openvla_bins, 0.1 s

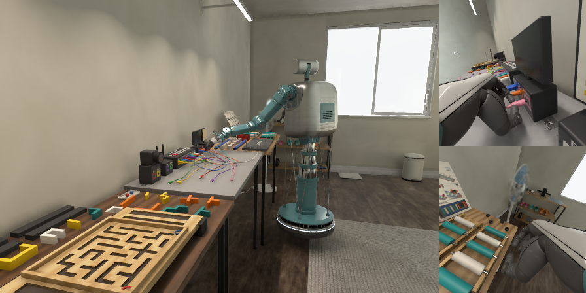R 606 -262 2869, -41 87 27, 26 -17 95, 9, tips 18 30 106, 18 64 108, 6 43 74. L -102 28 2137, -61 79 6, 24 11 96, 0, tips 18 -35 107, 19 -55 109, 7 -46 62. Base. Camera 436, 0 -98 -18

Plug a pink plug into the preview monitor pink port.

128 128 128 128 128 128 24 128 128 128 128 128 128 128 128 128 127 127 128 128 127 129 0 128 128 128 128 128 128 128 128 128 128 128 128
